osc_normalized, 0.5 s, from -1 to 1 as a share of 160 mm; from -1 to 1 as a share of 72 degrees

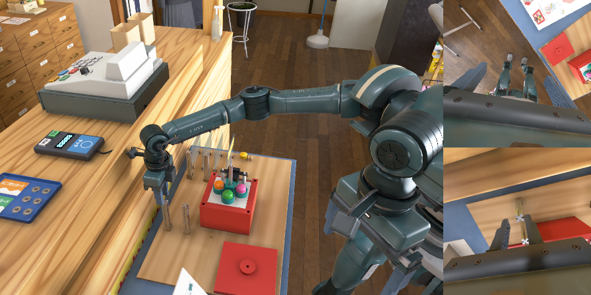R 576 -425 161, 0 0 -100, -61 -79 0, 29. L 406 94 448, 0 0 -100, 0 -100 0, 110. Base. Camera 717 275 876, -34 -72 -61, -91 42 1

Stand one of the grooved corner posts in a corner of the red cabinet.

[-0.028, -0.018, -0.224, 0.000, 0.000, -0.007, 0.46, 0.000, 0.000, 0.000, 0.000, 0.000, 0.000, -1.00, 0.000, 0.000, 0.000]
